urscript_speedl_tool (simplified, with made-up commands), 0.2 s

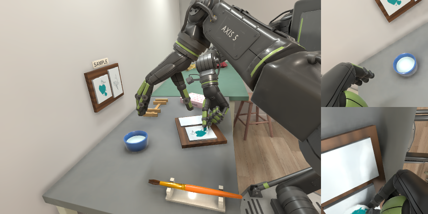R 130 306 545, -46 59 -66, 70 70 13, 0, tips 14 39 125, 16 52 126, 6 44 71, -10 41 64, -21 39 58. L -3 168 411, 0 100 0, 99 0 -15, 96, tips 15 12 123, 21 -106 124, 4 -106 125, -13 -107 122, -28 -104 102. Base. Camera 341, -4 38 93, 99 11 0

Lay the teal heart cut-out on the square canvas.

right: speedl(in_tool([-0.002, 0.006, -0.005, 0.05, 0.09, 0.08]), a=5)
right: rq_move(254)
right: set_thumb([0.000, 0.000, 0.000])
right: set_index([0.000, 0.000, 0.000])
right: set_middle([0.000, 0.000, 0.000])
right: set_ring([0.000, 0.000, 0.000])
right: set_little([0.000, 0.000, 0.000])
left: speedl(in_tool([0.000, 0.000, 0.000, 0.00, 0.00, 0.00]), a=5)
left: rq_move(0)
left: set_thumb([0.000, 0.000, 0.000])
left: set_index([0.000, 0.000, 0.000])
left: set_middle([0.000, 0.000, 0.000])
left: set_ring([0.000, 0.000, 0.000])
left: set_little([0.000, 0.000, 0.000])
set_base([0.000, 0.000, 0.00])
